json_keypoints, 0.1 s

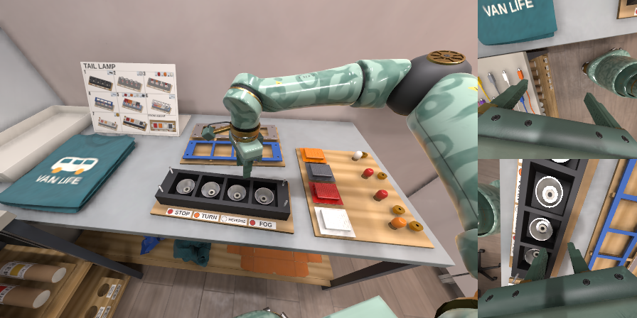R 498 -108 891, 0 1 -100, 99 12 0, 40. L 424 445 994, 0 0 -100, -66 -75 0, 110. Base. Head -14 46. Camera 204 -20 1243, 68 -17 -72, -25 -97 0
{"right": {"points": [497.7, -108.9, 1011.1, 468.2, -111.8, 891.0, 527.8, -104.7, 891.2]}, "left": {"points": [424.1, 444.4, 1113.5, 381.6, 395.9, 993.3, 467.4, 493.5, 993.8]}, "base": [0.0, 0.0, 0.000], "head": [-0.249, 0.797]}

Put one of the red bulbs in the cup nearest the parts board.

{"right": {"points": [488.4, -172.1, 1009.6, 458.4, -174.0, 889.6, 518.4, -171.0, 889.6]}, "left": {"points": [424.3, 444.4, 1113.3, 381.7, 396.0, 993.0, 467.5, 493.6, 993.6]}, "base": [-0.1, -0.1, 0.000]}
